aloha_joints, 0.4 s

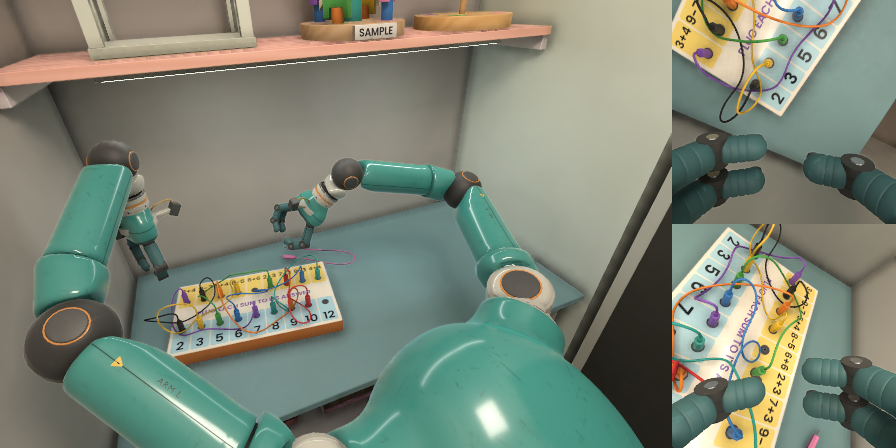R joints 122 69 -62 105 92 -59 62, 601 -35 222, 44 57 -70, 86 -5 51, 22, tips 0 -20 130, 12 19 131, -12 19 131. L joints 145 63 -84 62 108 -111 38, 603 251 268, 0 1 -100, -100 -9 0, 22, tips 0 20 129, 12 -18 130, -12 -19 130. Torso joints 299. Base. Camera -61 302 716, 67 -52 -54, -63 -78 -4
[2.531, 1.104, -1.461, 1.081, 1.878, -1.937, 0.658, 0.18, 0.000, 0.020, 0.129, 0.012, -0.018, 0.130, -0.012, -0.019, 0.130, 2.133, 1.200, -1.083, 1.835, 1.610, -1.038, 1.085, 0.17, 0.000, -0.020, 0.130, 0.012, 0.019, 0.131, -0.012, 0.019, 0.131, 0.299, 0.000, 0.000, 0.000]

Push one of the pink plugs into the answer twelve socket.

[2.522, 1.106, -1.463, 1.088, 1.879, -1.929, 0.660, 0.17, 0.000, 0.021, 0.129, 0.012, -0.019, 0.130, -0.012, -0.019, 0.130, 2.096, 1.145, -1.087, 1.619, 1.632, -1.088, 0.319, 0.18, 0.000, -0.020, 0.130, 0.012, 0.019, 0.131, -0.012, 0.019, 0.131, 0.303, 0.000, 0.000, 0.000]
